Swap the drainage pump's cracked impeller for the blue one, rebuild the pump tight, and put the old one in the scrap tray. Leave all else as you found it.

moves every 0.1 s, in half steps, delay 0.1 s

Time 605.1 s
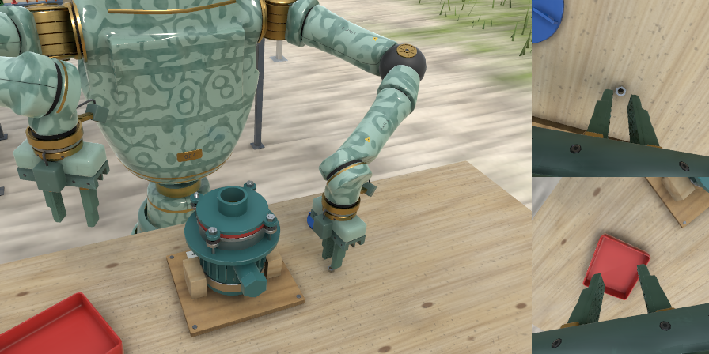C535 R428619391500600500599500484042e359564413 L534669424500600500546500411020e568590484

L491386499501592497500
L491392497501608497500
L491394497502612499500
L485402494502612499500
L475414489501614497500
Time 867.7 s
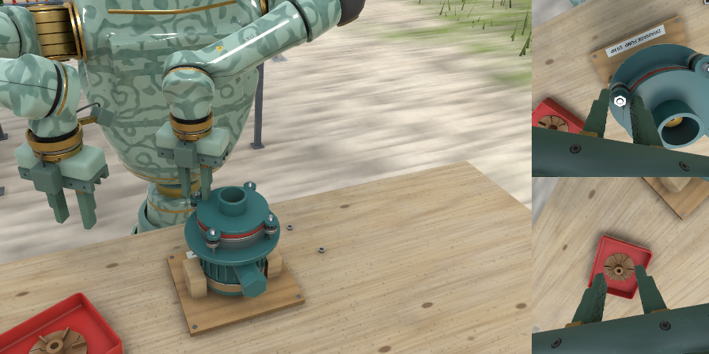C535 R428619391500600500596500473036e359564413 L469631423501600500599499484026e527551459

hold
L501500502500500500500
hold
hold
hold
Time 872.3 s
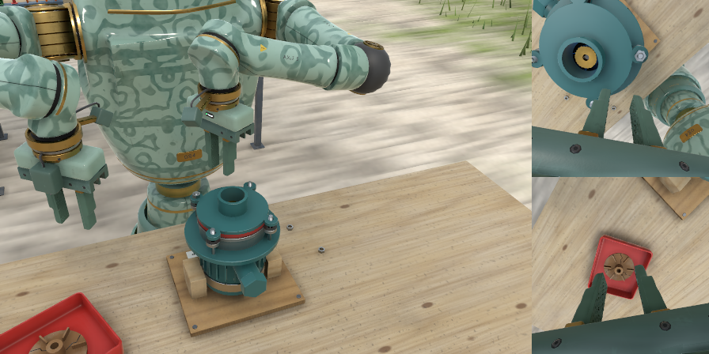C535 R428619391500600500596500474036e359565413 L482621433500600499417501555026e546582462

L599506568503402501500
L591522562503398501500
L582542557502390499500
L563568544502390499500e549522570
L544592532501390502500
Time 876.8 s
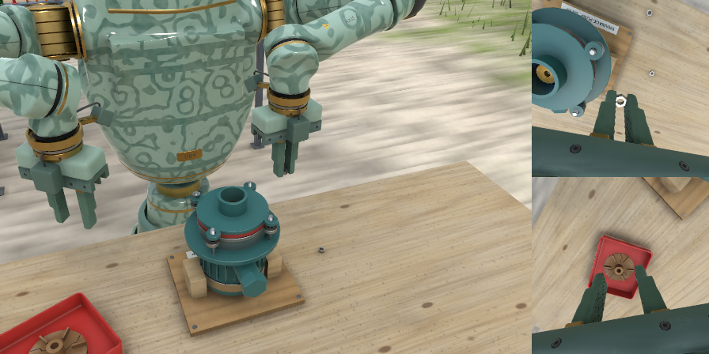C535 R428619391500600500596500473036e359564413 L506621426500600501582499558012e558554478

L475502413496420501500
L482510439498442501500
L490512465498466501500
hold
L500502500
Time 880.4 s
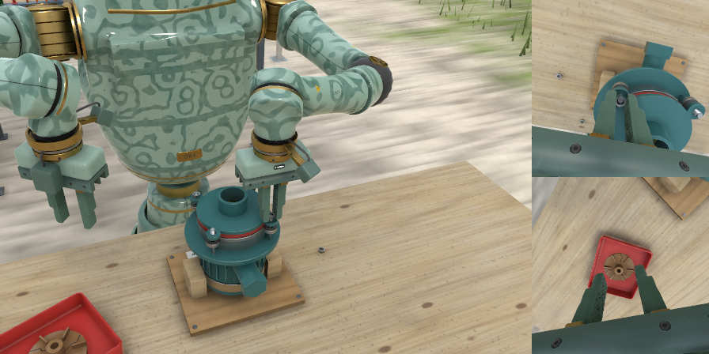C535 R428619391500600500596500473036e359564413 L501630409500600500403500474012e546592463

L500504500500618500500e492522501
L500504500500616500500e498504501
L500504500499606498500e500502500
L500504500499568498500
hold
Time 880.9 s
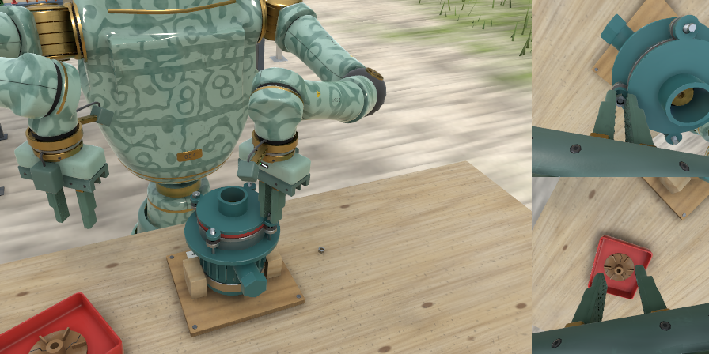C535 R428619391500600500596500473036e359564413 L501630409500600500431500572012e544597463

hold
L500504500500502500500
hold
hold
L500504500500500500514
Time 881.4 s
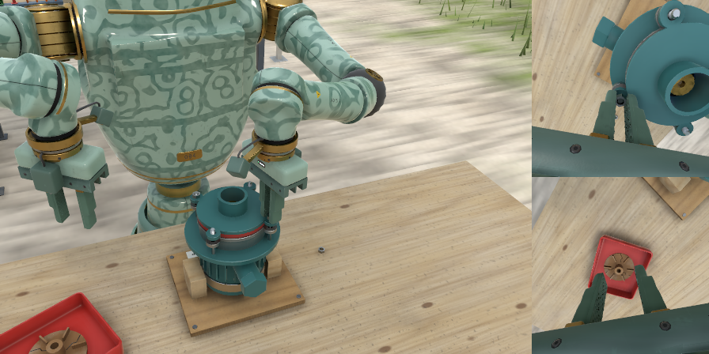C535 R428619391500600500596500473036e359564413 L501630409500600500439500579012e544597463

hold
hold
hold
L499498503500492500500
L501494502500452500500
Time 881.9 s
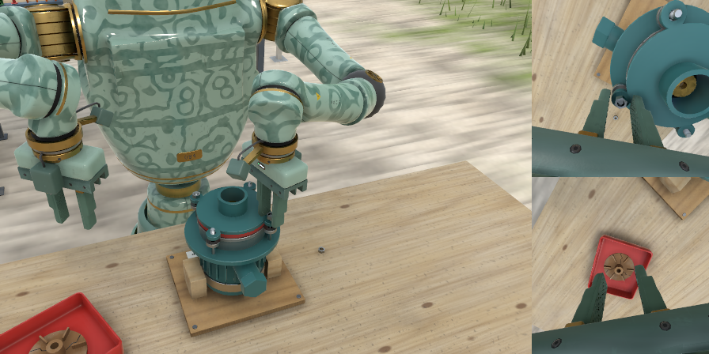C535 R428619391500600500596500473036e359564413 L501631409500600500439500579026e544598463

L500492500500408500500
L500494500498390501500
L501496502498388501500
L501498502499384503500
L500498500499386503500
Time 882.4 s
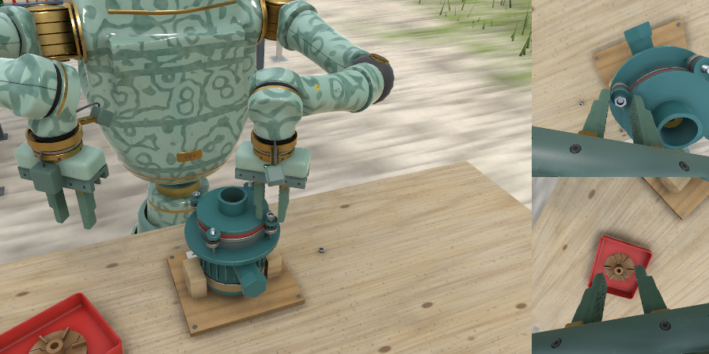C535 R428619391500600500596500473036e359564413 L501630409501600500401501512026e547589463

L500498500501386502500
L501498502501386502500
L501498502498386501500
L500498500498386501500
L500498500499384503500
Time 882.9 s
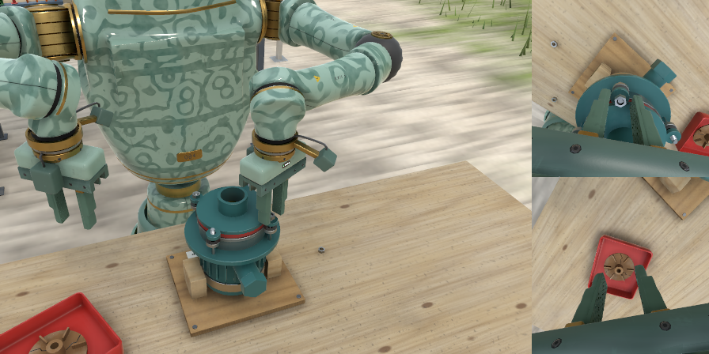C535 R428619391500600500596500473036e359564413 L501630409500600500443500418026e549579464

L498498501499386503500
L499498503501386502500
L499500503501388502500
L500500500500386500500
L500498500500386500500
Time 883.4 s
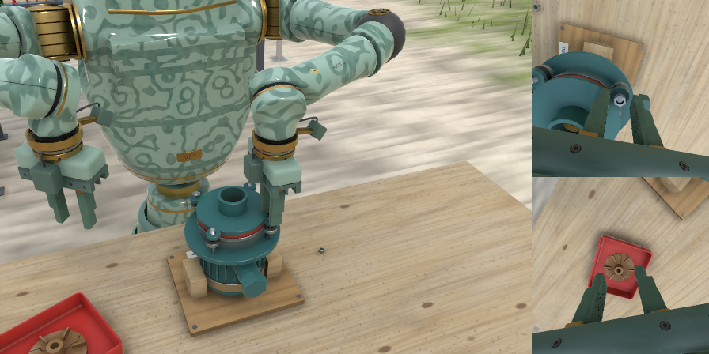C535 R428619391500600500596500473036e359564413 L501630409500600500547500412026e548569464

L501498502499386503500
L501498502499386503500
L501498502499386503500
L498498501498386501500
L498498501500388500500
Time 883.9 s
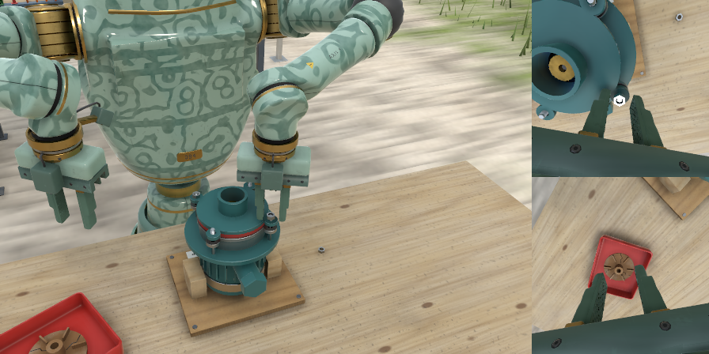C535 R428619391500600500596500473036e359564413 L502630409500600500600500491026e545559465

L498498501501386502500
L501500502499386503500
L501498502499394503500e492484503
L501498502498434501500
L501500502500478500500
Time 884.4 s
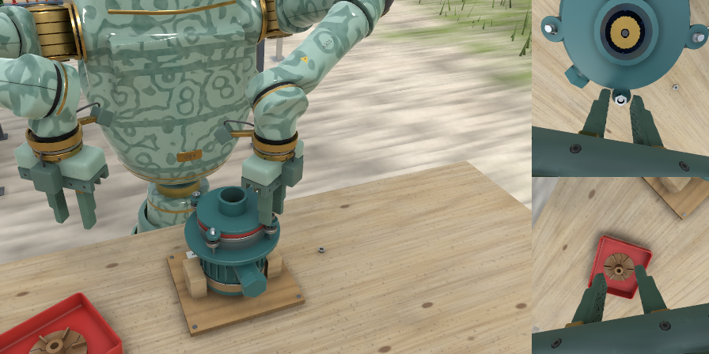C535 R428619391500600500596500474036e359564413 L501630409500600500547500588026e540551465

hold
hold
hold
L500498500500502500474
hold
hold
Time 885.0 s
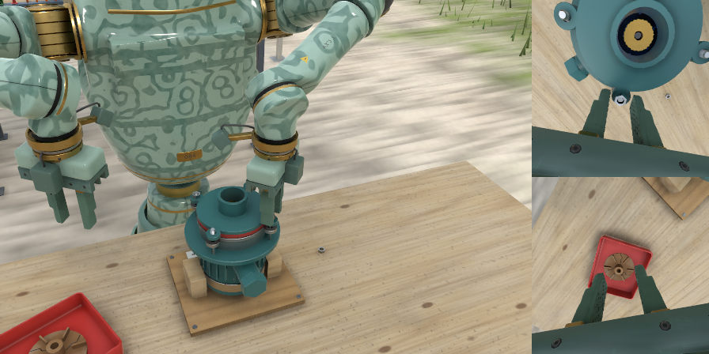C535 R428619391500600500596500473036e359564413 L502630409500600500538500592026e540551465

L498500501
L498500501500508500500
L498500501500548500500
L498500501500590500500
L498500501500612500500
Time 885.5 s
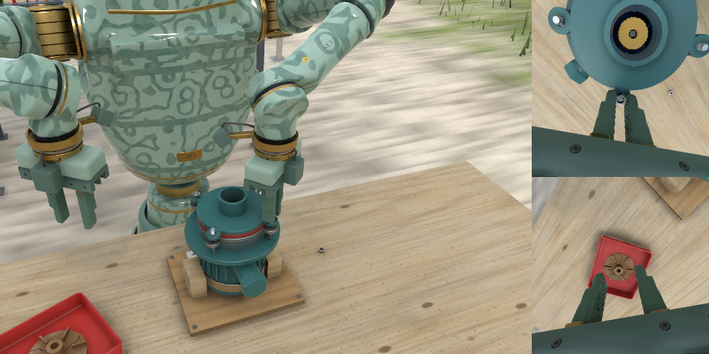C535 R428619391500600500596500474036e359564413 L502630409500600500552500585012e541552465

L498500501501616497500
L499500503501616497500
L499500503500616500500
L501500502500616500500
L501500502501614497500
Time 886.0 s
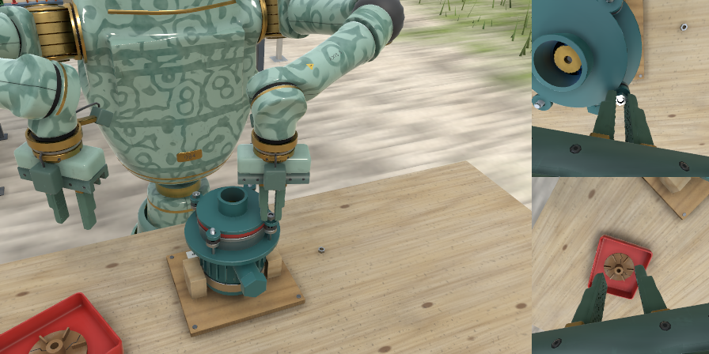C535 R428619391500600500596500473036e359564413 L501630409500600500600500494012e547563464

L501500502501614497500
L501500502501612497500
L501500502499614498500
L503500501499616498500
L503500501499614498500
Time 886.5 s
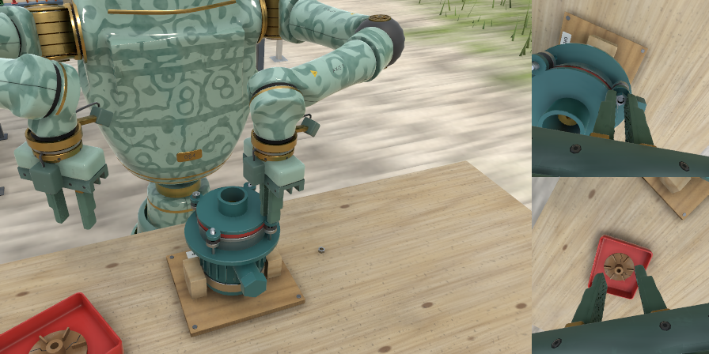C535 R428619391500600500596500473036e359564413 L501630409500600500542500409012e548573464

L503500501499614498500
L503500501501614497500
L502500499501616497500
L502500499499616498500
L502500499499612498500
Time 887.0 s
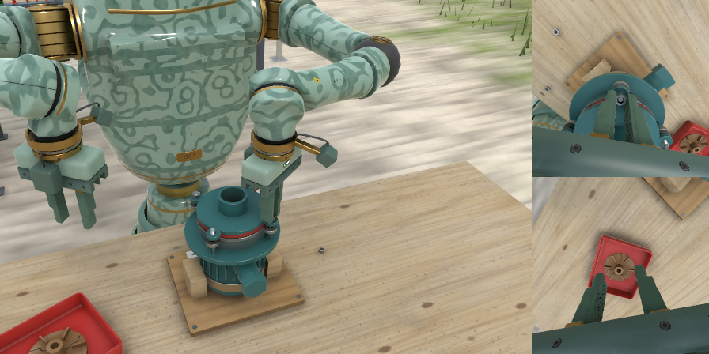C535 R428619391500600500596500473036e359564413 L501630409500600501438501422012e548583463

L502500499499612498500
L502500499499614498500
L502500499499614498500
L502500499500616500500
L500500500500616500500
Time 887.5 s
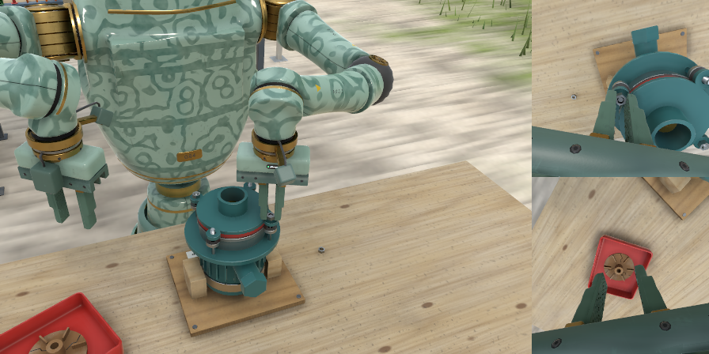C535 R428619391500600500596500474036e359564413 L501630409500600500400500507012e546592463

L499500498499606498500
L500500500499566498500
L500500500500522500500
hold
hold
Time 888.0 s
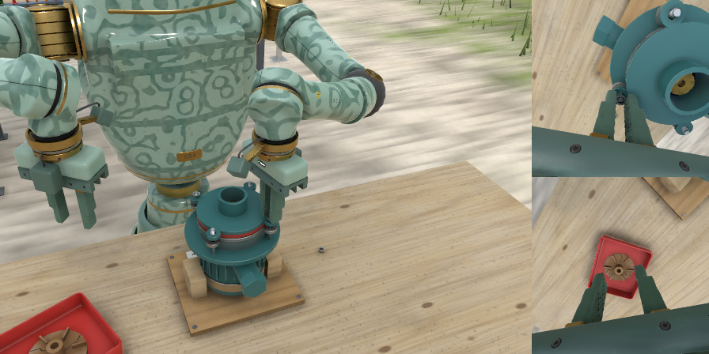C535 R428619391500600500596500473036e359564413 L502630409500600500439500579012e544597463

L500500500500498500514
hold
hold
hold
L498498501500492500500
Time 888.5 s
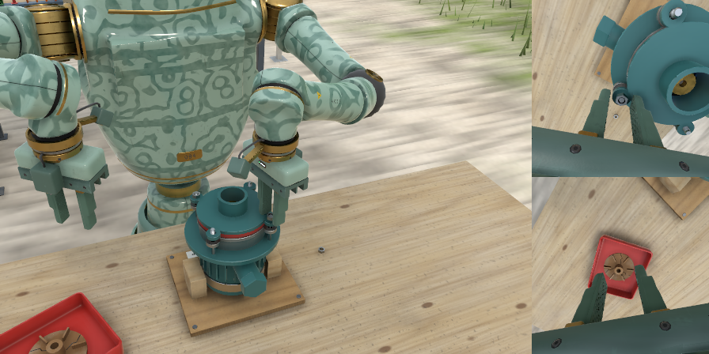C535 R428619391500600500596500473036e359564413 L502630409500600500439500579026e544597463

L498498501498452501500
L499500503498408501500
L501498502500390500500
L500498500501386502500
L500498500499386503500
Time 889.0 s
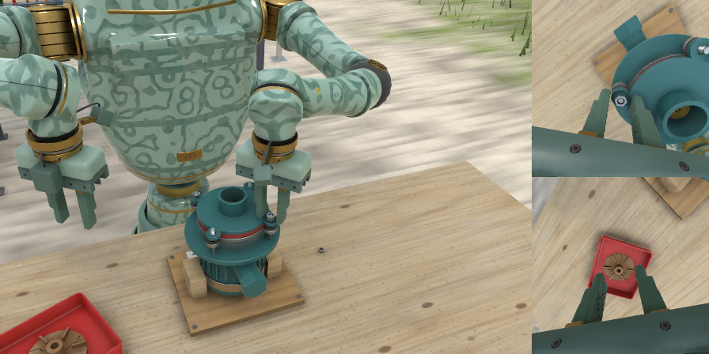C535 R428619391500600500596500473036e359564413 L501630409501600500406500533026e546592463

L501498502498386501500
L501498502498388501500
L498498501499384503500
L498498501501384502500
L501498502501388502500
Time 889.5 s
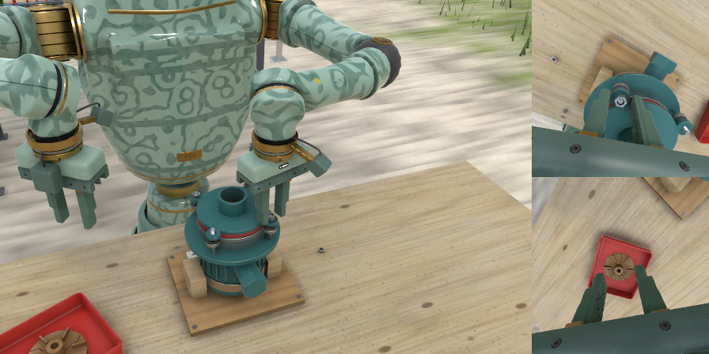C535 R428619391500600500596500473036e359564413 L502630409500600500420500440026e549581463

L501498502498388501500
L501500502498386501500
L498498501501386502500
L498498501501386502500
L500498500499386503500
